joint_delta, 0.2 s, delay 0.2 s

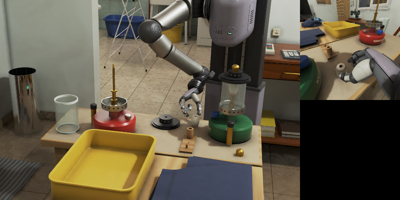R joints 80 17 29 129 -5 101 27, 341 -33 47, 51 55 -66, 73 -68 0, 23, tips 13 14 104, 13 64 105, 5 37 61, -8 34 54. Torso joints 823. Base. Camera 1799 522 720, -83 -42 -37, -46 89 2

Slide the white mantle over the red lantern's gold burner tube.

R477481513446509474500503t500498500i500502500m500500502r500500502 B500500500
